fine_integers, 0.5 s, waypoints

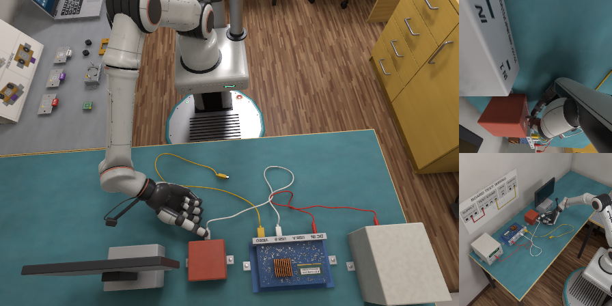R 752 -12 53, 60 80 -5, -22 10 -97, 0, tips 20 57 175, 23 81 177, 9 64 89, -15 62 79, -31 59 72. Base. Camera 885 90 841, -44 -1 -90, 7 100 -4
75194,-1201,5320,-14753,7011,-3170,0,2016,5710,17539,2268,8060,17722,909,6397,8909,-1463,6160,7896,-3134,5934,7205,0,0,0

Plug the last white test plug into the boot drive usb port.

76623,-1039,5418,-14720,7013,-3224,0,2438,8310,16440,2775,5464,16625,872,6414,8927,-1498,6201,7836,-3119,5999,7181,-7,-1,0
